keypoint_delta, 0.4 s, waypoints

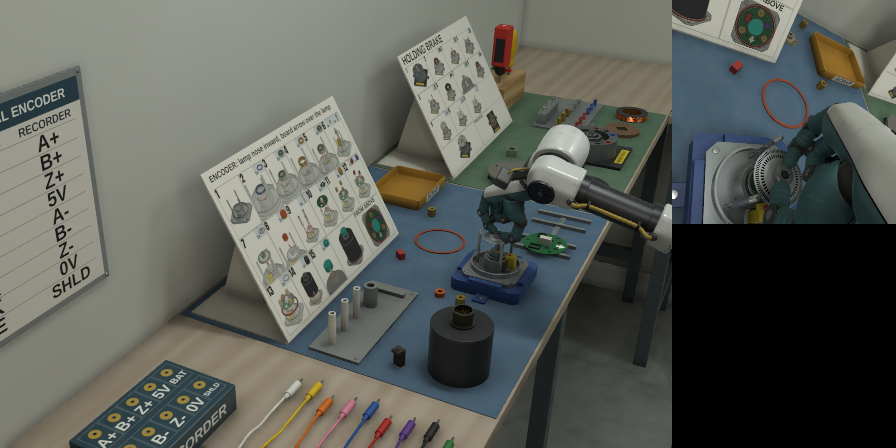R 288 711 1312, 1 100 -1, -53 1 85, 6, tips 18 32 106, 18 60 107, 7 44 65, -10 42 57, -22 41 53. Base. Camera 797, 0 46 89, 100 0 0

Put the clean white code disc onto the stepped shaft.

R500502497499500510504499503t500501499i501495498m500500500r500500500l500500500 B500500500
